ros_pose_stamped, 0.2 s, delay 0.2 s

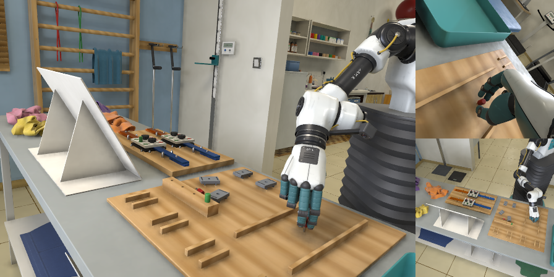R 519 -534 39, 0 0 -100, 94 -34 0, 16, tips 15 31 124, 24 62 125, 6 62 125, -10 40 66, -21 40 59. Base. Camera 1056 -736 315, -97 0 -24, -2 100 7
pose: {position: {x: 0.5188, y: -0.5337, z: 0.0387}, orientation: {x: -0.819, y: -0.573, z: 0.000, w: 0.002}}
gripper: {position: 0.0156}
thumb: {thumb_x: 0.0151, thumb_y: 0.0314, thumb_z: 0.1243}
index: {index_x: 0.0239, index_y: 0.0619, index_z: 0.1252}
middle: {middle_x: 0.0064, middle_y: 0.0621, middle_z: 0.1253}
ring: {ring_x: -0.0100, ring_y: 0.0405, ring_z: 0.0660}
little: {little_x: -0.0212, little_y: 0.0396, little_z: 0.0590}
base: {forward: 0.0000, left: 0.0000, turn_left: 0.000}

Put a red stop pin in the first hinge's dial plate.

pose: {position: {x: 0.5189, y: -0.5336, z: 0.0388}, orientation: {x: -0.820, y: -0.573, z: 0.001, w: 0.002}}
gripper: {position: 0.0029}
thumb: {thumb_x: 0.0151, thumb_y: 0.0365, thumb_z: 0.1242}
index: {index_x: 0.0240, index_y: 0.0542, index_z: 0.1253}
middle: {middle_x: 0.0064, middle_y: 0.0545, middle_z: 0.1253}
ring: {ring_x: -0.0101, ring_y: 0.0402, ring_z: 0.0655}
little: {little_x: -0.0209, little_y: 0.0396, little_z: 0.0592}
base: {forward: -0.0001, left: 0.0000, turn_left: 0.001}
